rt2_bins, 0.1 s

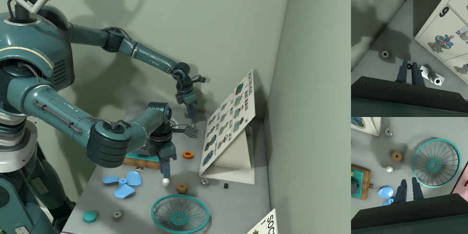R 444 -171 112, 17 4 -99, 25 -97 0, 15. L 618 344 39, 31 6 -95, 19 -98 0, 13. Base. Camera 273 -1269 882, 15 87 -46, 99 -13 8

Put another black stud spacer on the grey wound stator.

0 128 128 128 128 128 128 220 117 116 133 128 127 122 255 128 128 128
